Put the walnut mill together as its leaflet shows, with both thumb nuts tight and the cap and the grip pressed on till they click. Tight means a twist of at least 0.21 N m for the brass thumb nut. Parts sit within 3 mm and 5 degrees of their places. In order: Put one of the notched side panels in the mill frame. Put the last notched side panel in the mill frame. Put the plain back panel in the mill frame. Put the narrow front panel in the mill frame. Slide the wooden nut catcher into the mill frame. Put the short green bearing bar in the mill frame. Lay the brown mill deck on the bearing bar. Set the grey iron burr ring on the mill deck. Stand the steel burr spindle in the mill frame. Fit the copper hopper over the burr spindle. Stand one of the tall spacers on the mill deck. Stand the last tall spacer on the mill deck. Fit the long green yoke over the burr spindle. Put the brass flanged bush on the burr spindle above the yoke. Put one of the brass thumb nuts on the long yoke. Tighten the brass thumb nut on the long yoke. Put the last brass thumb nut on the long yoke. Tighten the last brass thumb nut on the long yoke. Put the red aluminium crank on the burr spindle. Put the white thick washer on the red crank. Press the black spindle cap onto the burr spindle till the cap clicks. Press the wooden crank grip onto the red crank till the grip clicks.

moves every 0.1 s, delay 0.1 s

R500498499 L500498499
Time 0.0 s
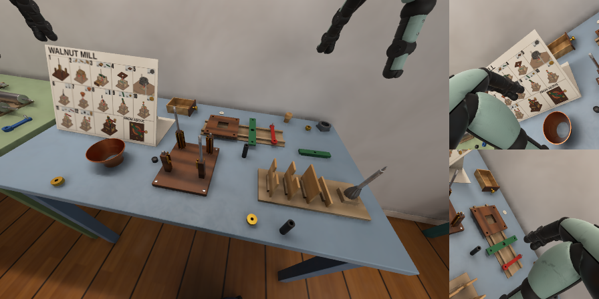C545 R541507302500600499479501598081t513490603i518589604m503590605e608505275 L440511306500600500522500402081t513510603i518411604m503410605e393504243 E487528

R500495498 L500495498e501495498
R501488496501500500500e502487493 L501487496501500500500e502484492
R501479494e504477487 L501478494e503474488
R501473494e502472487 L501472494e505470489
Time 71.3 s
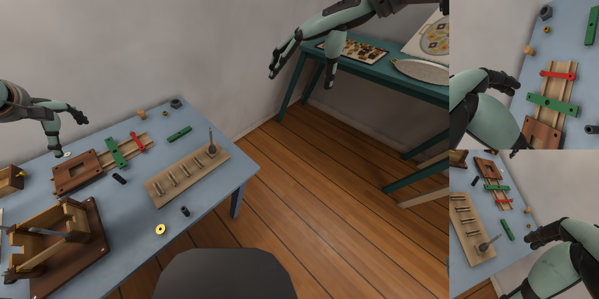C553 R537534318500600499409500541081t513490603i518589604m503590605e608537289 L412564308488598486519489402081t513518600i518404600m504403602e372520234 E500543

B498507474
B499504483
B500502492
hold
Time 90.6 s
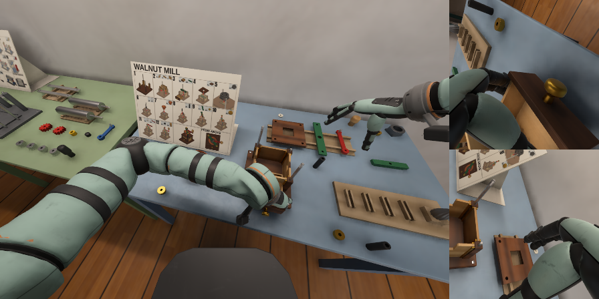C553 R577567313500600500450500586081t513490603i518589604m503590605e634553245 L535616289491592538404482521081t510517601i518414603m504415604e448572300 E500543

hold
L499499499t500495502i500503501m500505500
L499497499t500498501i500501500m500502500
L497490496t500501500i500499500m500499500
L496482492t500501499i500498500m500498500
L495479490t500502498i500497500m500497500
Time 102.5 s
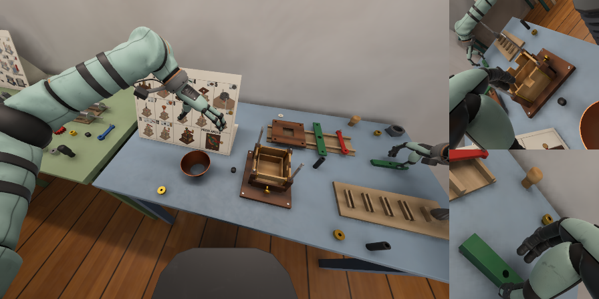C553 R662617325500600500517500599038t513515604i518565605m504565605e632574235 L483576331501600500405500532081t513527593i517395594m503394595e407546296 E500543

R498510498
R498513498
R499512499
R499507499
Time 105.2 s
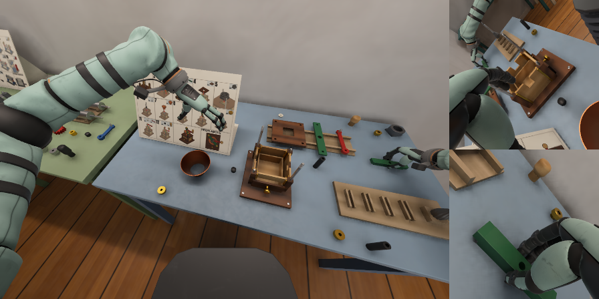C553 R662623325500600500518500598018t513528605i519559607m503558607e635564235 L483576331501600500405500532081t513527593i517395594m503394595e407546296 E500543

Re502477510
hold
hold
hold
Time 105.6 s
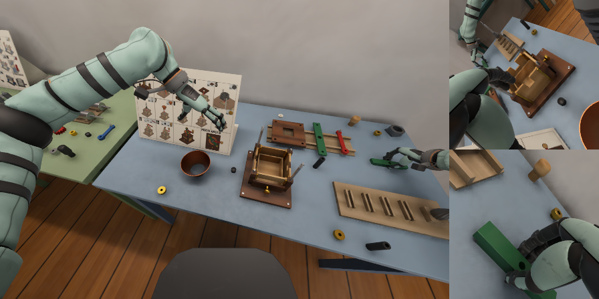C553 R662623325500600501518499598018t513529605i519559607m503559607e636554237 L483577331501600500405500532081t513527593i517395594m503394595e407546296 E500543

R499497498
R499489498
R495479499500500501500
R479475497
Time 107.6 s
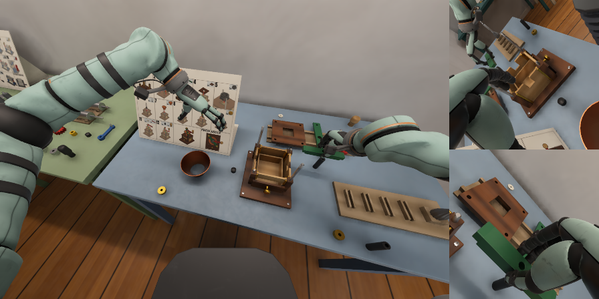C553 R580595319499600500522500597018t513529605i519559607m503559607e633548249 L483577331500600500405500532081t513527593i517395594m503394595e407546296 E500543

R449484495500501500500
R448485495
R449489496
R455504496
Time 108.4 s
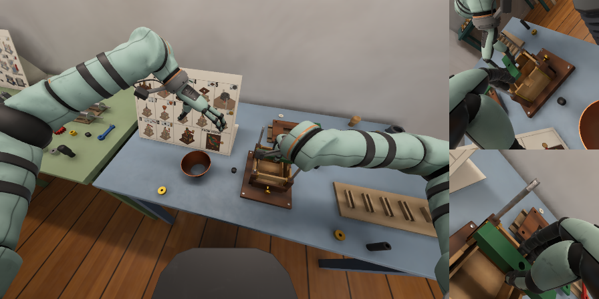C553 R542597316500600499524500597018t513529605i519559607m503559607e610558285 L484577331501600500405501532081t513527593i517395594m503394595e407546296 E500543

hold
R500498499
hold
R500499499
R500502499501498500500
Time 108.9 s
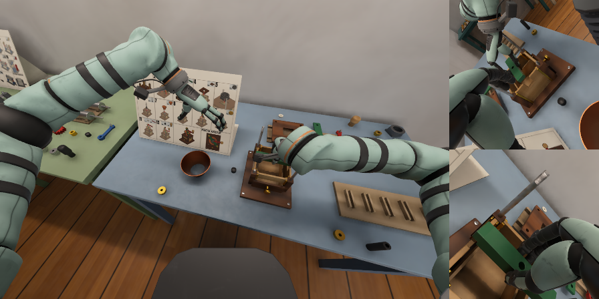C553 R541599316500600499524501597018t513529605i519559607m503559607e610562284 L484576331501600500405501532081t513527593i517395594m503394595e407546296 E500543

R501506499502497500500
R501507499
R500506499
hold
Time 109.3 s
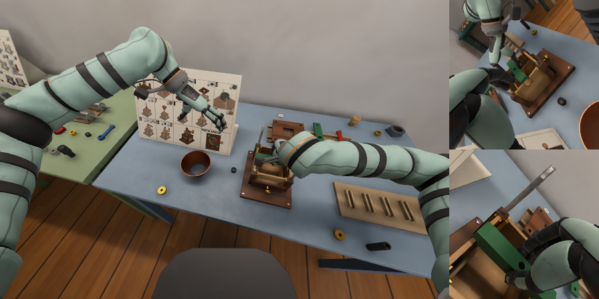C553 R542602316500600501522499598018t513529605i519559607m503559607e610565282 L484577331501600500405501532081t513527593i517395594m503394595e407546296 E500543

hold
hold
R499505498
R499512498500499499500
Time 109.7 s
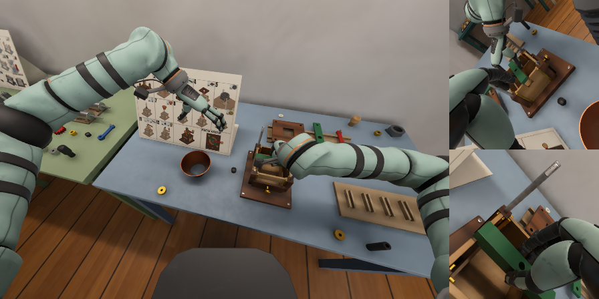C553 R542603316500600501522499598018t513529605i519559607m503559607e610566282 L484577331501600500405501532081t513527593i517395594m503394595e407546296 E500543

R499512499
R499509498500500499500
R499504498
hold
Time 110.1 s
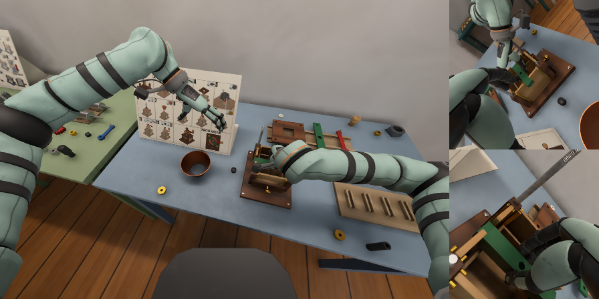C553 R541608316501600501521499598018t513529605i519559607m503559607e610570281 L484577331501600500405501532081t513527593i517395594m503394595e407546296 E500543

hold
R500500499t500504499i500498500m500497499
Rt500499500i500499500m500499500
Ri500501500m500501500
Rt500498500i500502500m500502500
Rt500498500i500503500m500503500
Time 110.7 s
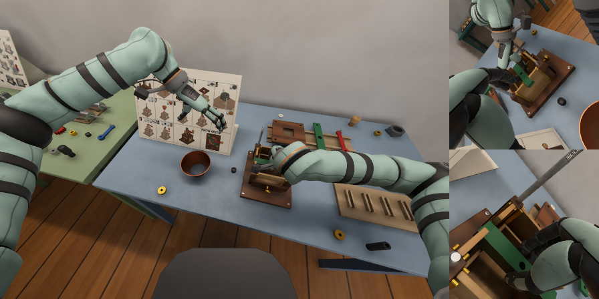C553 R542609316502600501521499598020t513527605i519560607m503559607e610570281 L484577331501600500405501532081t513527593i517395594m503394595e407546296 E500543

Rt500497500i500503500m500503500
Rt500490499i500505499m500507499
Rt500487499i499506498m500508498
Rt500489499i499503498m500505498
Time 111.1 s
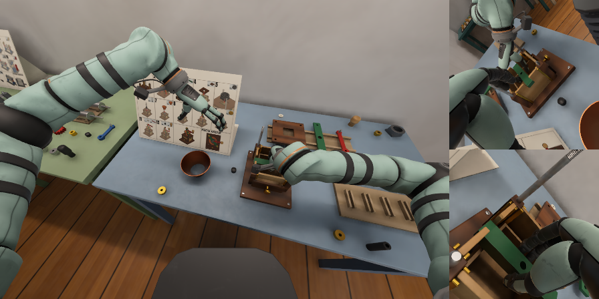C553 R542609316502600501521499598027t513524605i519563607m503563607e610571281 L484576331501600500405501532081t513527593i517395594m503394595e407546296 E500543

Rt500494500i499501499m500500499
Rt500498500i500499500m500497500
Ri500499500
Ri500499500
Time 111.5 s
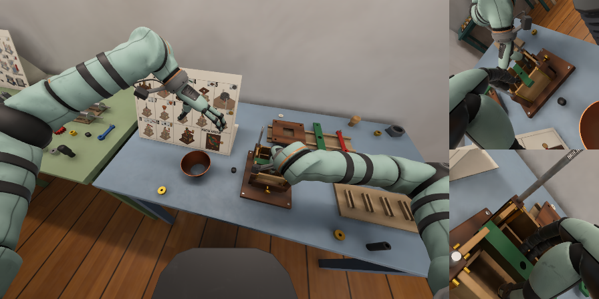C553 R542609316502600501521499598041t513513605i518566605m503567605e610571281 L484577331501600500405501532081t513527593i517395594m503394595e407546296 E500543

hold
hold
R499487499t500494500i500505500m500506500
R500475500t500489500i500511500m500511500
R503464504t500489500m500511500
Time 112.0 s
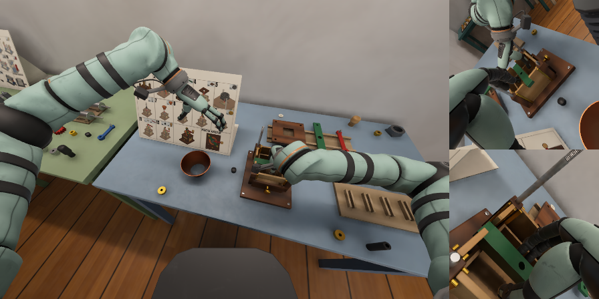C553 R541608316502600501521499598040t513513605i518566605m503565605e610569282 L484577331501600500405501532081t513527593i517395594m503394595e407546296 E500543

R506458510
R513465523e506483499
R520478536e507500494
R524495542e505512492
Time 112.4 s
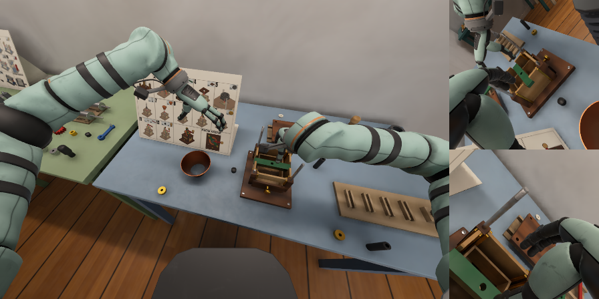C553 R545592322501600501521499598062t513502605i518576605m503576605e612559283 L484576331501600500405501532081t513527593i517395594m503394595e407546296 E500543

R525507544500500500500e502518493
R525512544
R525514543501501500500
R525513544
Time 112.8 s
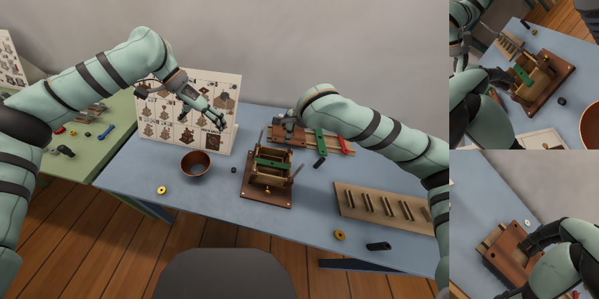C553 R555593341501600499521501598062t513502605i518576605m503577605e613564280 L483576331501600500405500532081t513527593i517395594m503394595e407546296 E500543

R524514544501500500500
R525514544
R524515543
R522519540
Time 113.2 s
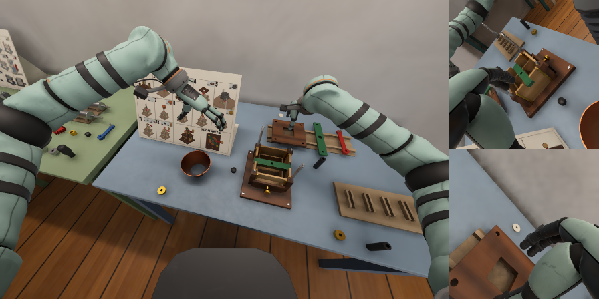C553 R566599361500600498521501598062t513502605i518576605m503577605e609568282 L484576331501600500405500532081t513527593i517395594m503394595e407546296 E500543

R520523534
R513524521
R505522508
R500513501501500500500
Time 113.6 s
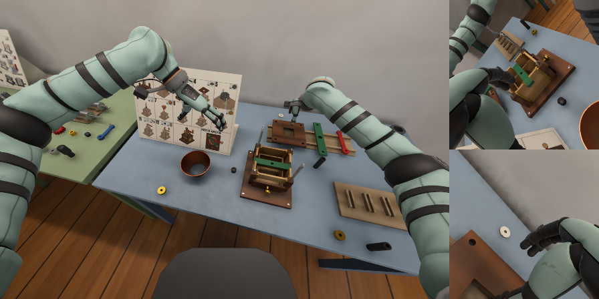C553 R575609375500600499522501598062t513502605i518576605m503577605e603571286 L484576331501600500405500532081t513527593i517395594m503394595e407546295 E500543

R499503499
hold
R500499499
R500500499
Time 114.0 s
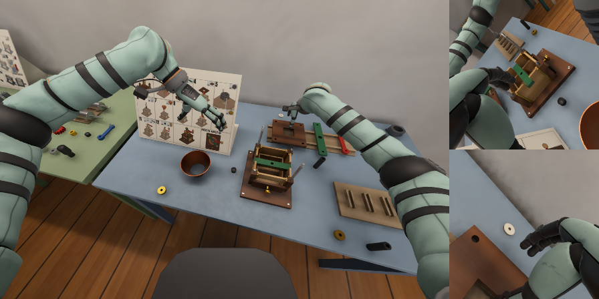C553 R575613376500600499522501598062t513502605i518576605m503577605e603572286 L483576331501600500405501532081t513527593i517395594m503394595e407546296 E500543

R500506498
R500512498
R499515498
R499514499
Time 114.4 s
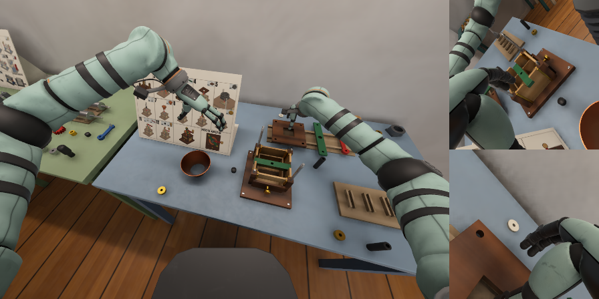C553 R575617376500600499522501598062t513502605i518576605m503577605e602574285 L484576331501600500405501532081t513527593i517395594m503394595e407546296 E500543

R500507499
R500501498
hold
hold
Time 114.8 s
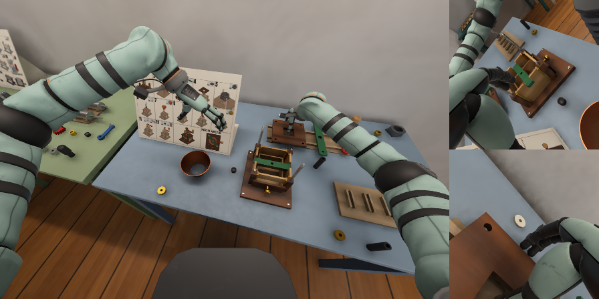C553 R575620376500600500522501598062t513502605i518576605m503577605e602576285 L484576331501600500405501532081t513527593i517395594m503394595e407546295 E500543

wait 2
Rt502512500i500489500m500491500
Rt502520500
hold
Ri500492500m500492500
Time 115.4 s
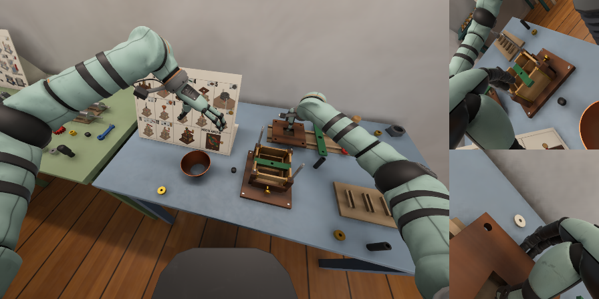C553 R575620376500600500522500598044t514513605i518568605m503570605e602576285 L484576331501600500405501532081t513527593i517395594m503394595e407546296 E500543

Rt502514499
Rt502517498
Rm500494500
Rt501518498
Rt500518498
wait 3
R500489499 L499491488500496500500
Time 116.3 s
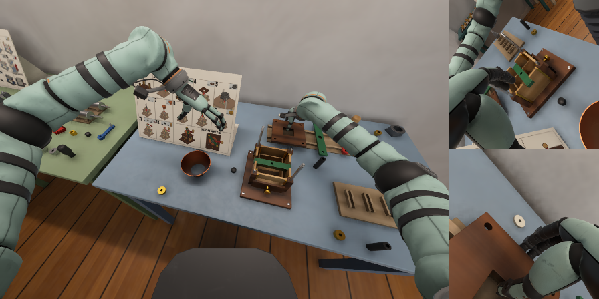C553 R575620376500600500522501598042t515515606i518569606m503569607e602576285 L484576331501600500405501532081t513527593i517395594m503394595e407546296 E500543

R499478498 L498482476500492500500
R493467488 L497475466500488500500
R487460478500501499500 L497471460500486500500
R483458473 L497473462499487500500
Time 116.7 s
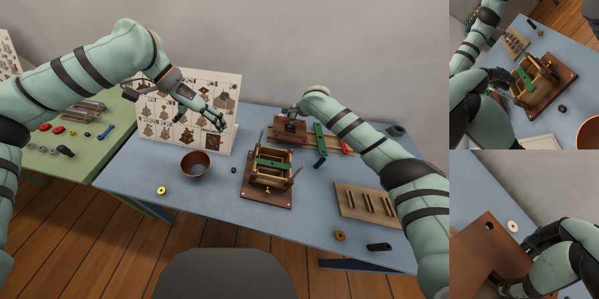C554 R574612374500600500522500598042t515515606i518569606m503569607e604573284 L483570322500600501402500521081t513527593i517395594m503394595e400541291 E500543

R482459471 L498479471499490500500
R482460471 L499488484499495500500
R481460471499501500500e506479502
R481459471
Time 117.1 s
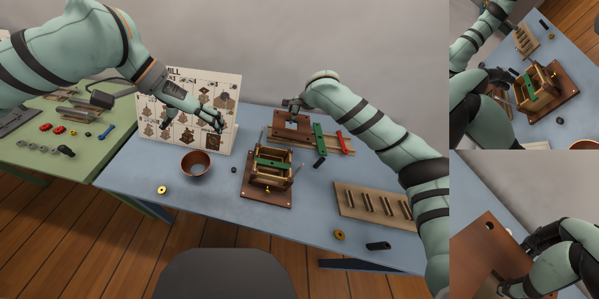C553 R567595362501600500522499597042t515515607i518569606m503569607e609567284 L482562310500600501400500507081t513527593i517395594m503394595e394534286 E500543

R481459470
R481459469
R481458469
R481459469499501501500
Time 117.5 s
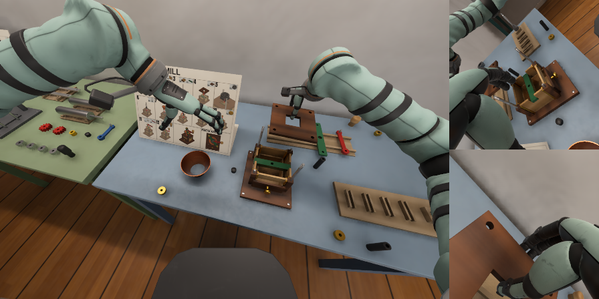C553 R558578349501600501523499597042t515515607i518569606m503569607e611556284 L482562310500600500400500507081t513527593i517395594m503394595e394534286 E500543

R480462468
R479471465
R478485464
R483510473
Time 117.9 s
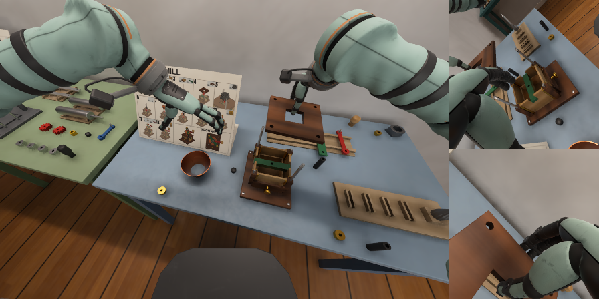C553 R550563336500600501524499597042t515515607i518569606m503569607e610541286 L482562310500600500400500507081t513527593i517395594m503394595e394534286 E500543

R490532484499500500500e498518503
R495534492e498526503
R498524496
R500512498
